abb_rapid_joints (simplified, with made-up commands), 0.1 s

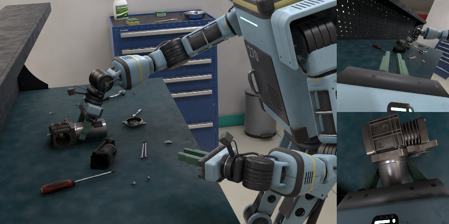R joints 75 22 -62 51 -130 57 14, 696 -235 35, 46 8 -89, 21 -98 2, 74. L joints 2 10 30 114 -79 69 -74, 402 310 156, 71 -70 1, -70 -71 0, 18. Torso joints 480. Base. Camera 593 1445 697, -13 -93 -34, -99 15 -5
T_ROB_R: MoveAbsJ [75.1,21.9,-61.6,51.5,-129.6,56.9,14.3], v10, fine, tool0;
T_ROB_R: g_MoveTo 73.9;
T_ROB_L: MoveAbsJ [1.8,10.3,30.4,113.8,-79.3,68.6,-73.5], v10, fine, tool0;
T_ROB_L: g_MoveTo 18.0;
Set_torso [480.2];
Set_base [0.0,0.0,0.0];

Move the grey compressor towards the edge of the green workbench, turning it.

T_ROB_R: MoveAbsJ [74.9,21.6,-61.6,50.4,-129.5,55.7,13.4], v50, fine, tool0;
T_ROB_R: g_MoveTo 29.8;
T_ROB_L: MoveAbsJ [1.9,10.3,30.3,113.7,-79.4,68.6,-73.5], v10, fine, tool0;
Set_base [0.0,0.1,0.0];
